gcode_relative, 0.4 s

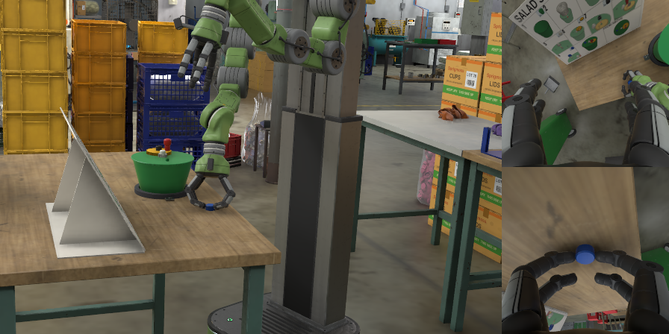R 520 188 7, 26 23 -94, -66 75 0, 24, tips 18 -20 130, 18 21 131, -18 21 131, -18 -20 131. L 631 248 370, 34 3 -94, -72 -63 -28, 126, tips 18 74 147, 18 -74 147, -18 -74 147, -18 74 147. Base. Camera 1699 1610 572, -66 -71 -23, -74 67 5

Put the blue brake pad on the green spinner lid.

T1 G91 G1 X0.0 Y0.0 Z0.0 A0.0 B0.0 C0.0 S26.4
T1 M100 (thumb) 0.0 -3.7 0.2
T1 M100 (index) 0.0 0.8 -0.8
T1 M100 (middle) 0.0 -7.2 0.3
T1 M100 (ring) 0.0 6.4 -0.1
